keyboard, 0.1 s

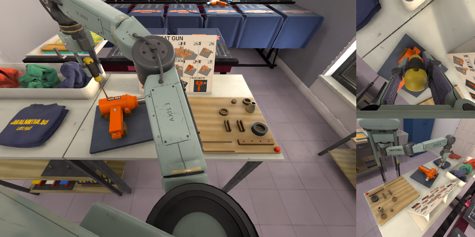R -353 314 524, -5 100 5, 58 -1 81, 30. Base. Head 20 50. Camera 536, 0 77 64, 100 0 0

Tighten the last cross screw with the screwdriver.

> d1 e11 x8
